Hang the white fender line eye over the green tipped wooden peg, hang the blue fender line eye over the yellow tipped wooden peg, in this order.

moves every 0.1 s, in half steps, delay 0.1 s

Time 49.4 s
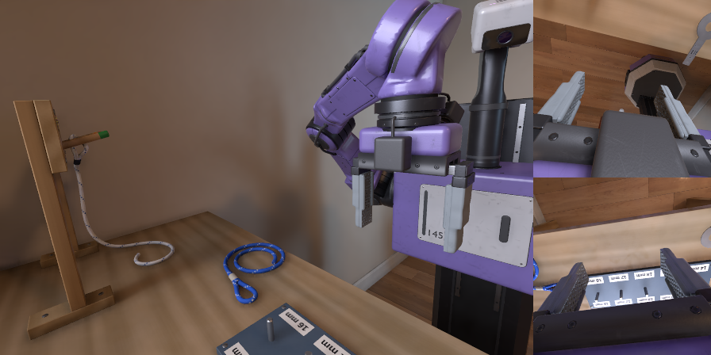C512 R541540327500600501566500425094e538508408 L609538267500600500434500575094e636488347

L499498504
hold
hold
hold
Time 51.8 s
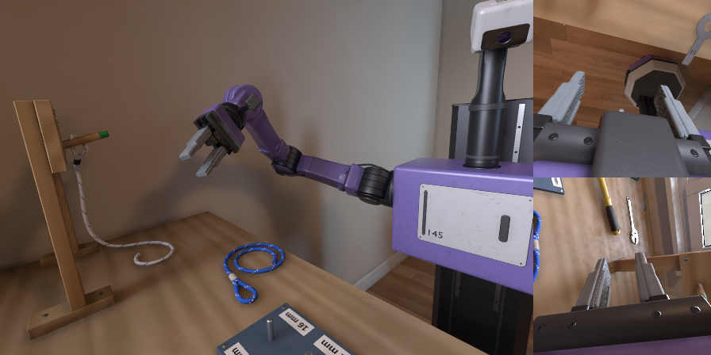C512 R464519368459550424452417471034e515536473 L609537268500600500434500575094e636488347

R370466581447564489500
R371466583447564489500
R373468582447564489500
R375468584447564487500e492510491
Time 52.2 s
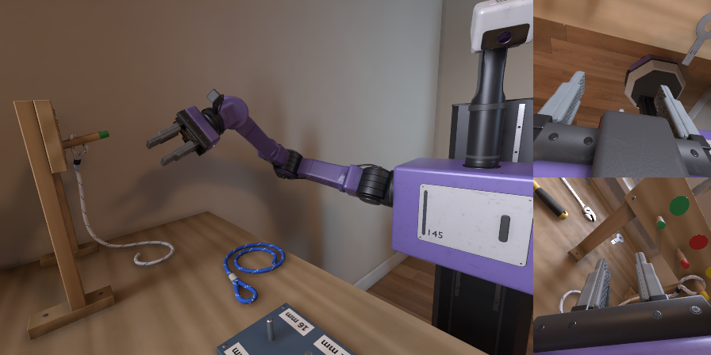C512 R441513382434532432443420517034e517540478 L609537268500600500434500575094e636488347

R381470581449562489500
R394474574453556490500
R410478563460550493500
R433484547470538493500
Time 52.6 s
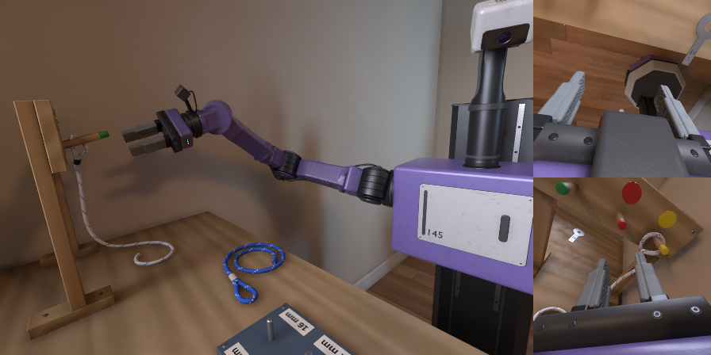C512 R421508395416520450450435557034e516541476 L609537268500600500434500575094e636488347

R457488530481526495500
R476494515489514498500
hold
hold
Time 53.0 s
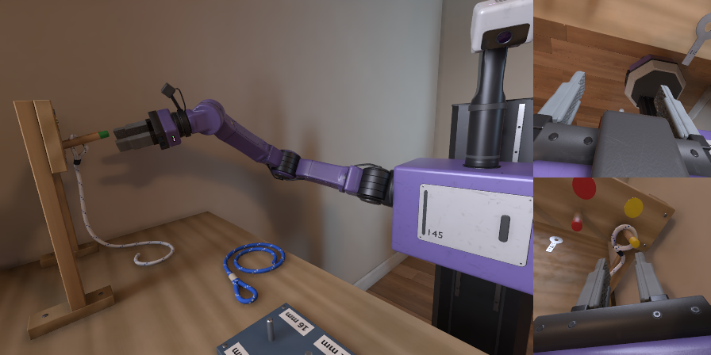C512 R414506400410518461458444571034e514540473 L609537268500600500434500575094e636488347

R500500500
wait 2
R489508498
R476520492
R455536486
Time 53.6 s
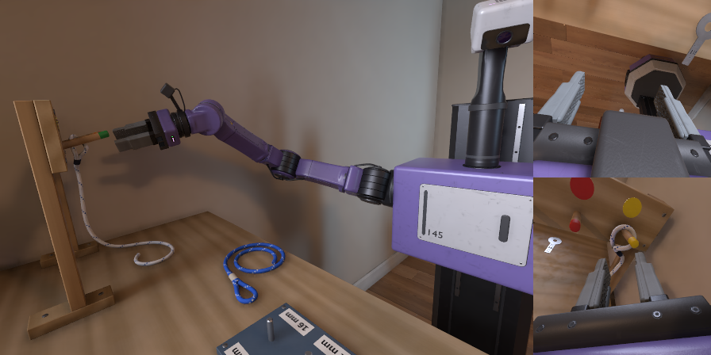C512 R413507400409517461459444572034e514540472 L609537268500600500434500575094e636488347

R441546480
R435544477
R435536477
R439524479
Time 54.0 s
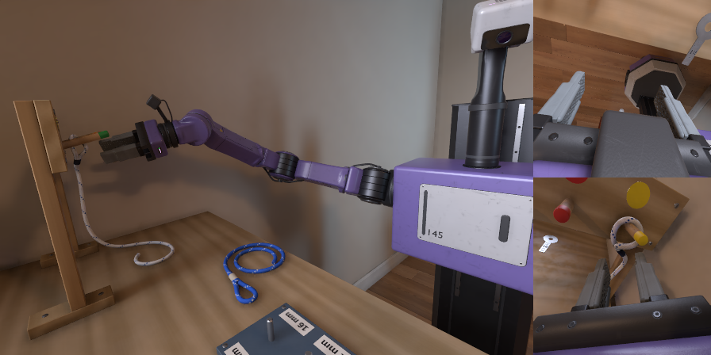C512 R403514396410518461458444571034e511540465 L609537268500600500434500575094e636488347

R443516478
R454510482
R467506486
R482502493
